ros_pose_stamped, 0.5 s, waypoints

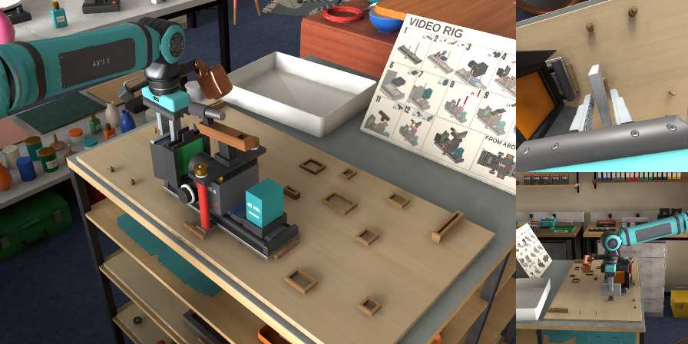R 624 -3 80, 0 0 -100, 30 95 0, 29. Base. Camera -151 -637 665, 73 39 -57, 47 -88 -1
pose: {position: {x: 0.6237, y: -0.0030, z: 0.0801}, orientation: {x: 0.151, y: 0.988, z: 0.001, w: 0.000}}
gripper: {position: 0.0294}
base: {forward: 0.0000, left: 0.0000, turn_left: 0.000}

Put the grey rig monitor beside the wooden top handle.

pose: {position: {x: 0.6231, y: -0.0035, z: 0.0974}, orientation: {x: 0.151, y: 0.988, z: 0.001, w: 0.001}}
gripper: {position: 0.0004}
